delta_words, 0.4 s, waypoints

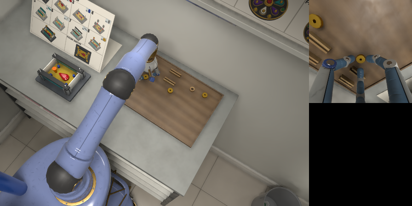R 49 1191 667, 0 100 1, -96 0 29, 33, tips 0 -24 147, 21 12 146, -21 12 146. Base. Camera 2079, 7 91 40, 100 -7 0

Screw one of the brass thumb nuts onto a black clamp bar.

R down 18 tipaway 0 open 1t500500500i500500500m501500500 B500500500
